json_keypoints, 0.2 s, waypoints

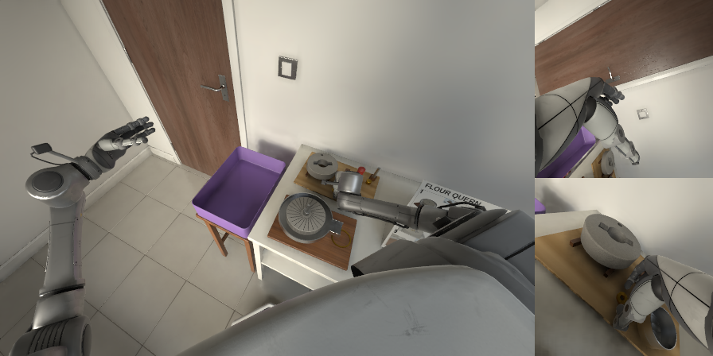R 496 -543 15, 0 0 -100, 74 -68 0, 21, tips 15 25 122, 17 77 124, 6 47 80, -11 43 71. L 676 95 445, 0 -99 17, -96 5 29, 104, tips 9 10 133, 25 -112 135, 7 -113 135, -11 -113 131. Camera 124 -32 814, 56 -25 -79, -41 -91 0
{"right": {"points": [496.3, -543.0, 135.4, 481.3, -528.7, 15.4, 511.4, -556.5, 15.4], "thumb": [15.4, 24.6, 122.1], "index": [17.1, 76.9, 123.6], "middle": [6.3, 46.7, 80.2], "ring": [-11.1, 43.4, 71.1]}, "left": {"points": [676.3, 213.2, 424.4, 616.6, 98.3, 462.7, 734.9, 91.6, 427.3], "thumb": [8.8, 9.9, 133.1], "index": [24.9, -112.5, 134.8], "middle": [6.5, -112.5, 135.3], "ring": [-11.3, -113.2, 131.3]}}

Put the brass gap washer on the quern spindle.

{"right": {"points": [496.6, -542.5, 133.9, 481.7, -528.3, 14.0, 511.6, -555.9, 13.9], "thumb": [15.2, 25.2, 122.0], "index": [17.1, 77.2, 123.5], "middle": [6.2, 46.7, 80.2]}, "left": {"points": [676.0, 213.3, 424.6, 616.3, 98.4, 462.9, 734.6, 91.7, 427.5]}}
